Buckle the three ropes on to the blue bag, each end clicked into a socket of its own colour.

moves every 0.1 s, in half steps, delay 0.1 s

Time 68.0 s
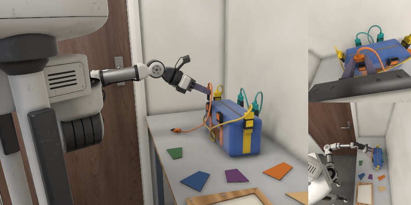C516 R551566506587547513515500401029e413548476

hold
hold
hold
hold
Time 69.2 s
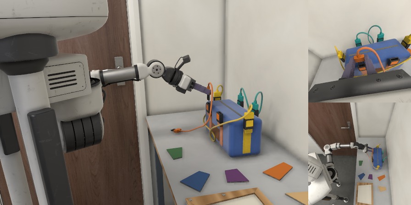C516 R551566506587547513515500401029e413548476

R501516506496498501500
R503518506
R504512503
R504508501
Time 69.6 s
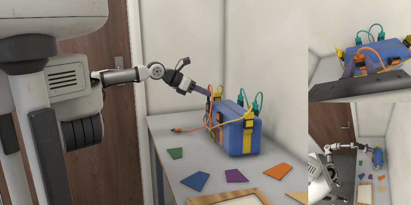C516 R552569507587547513516499401029e413549476

R502508500
R500514500
R500520500
R500526500500500502500
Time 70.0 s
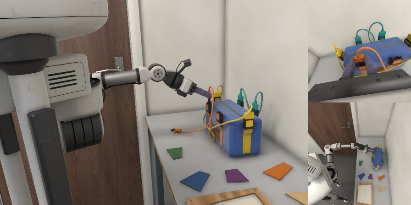C516 R552571507587547513516499401029e414550477

R500530500
R502538500499500504500
R502540500
R502542500
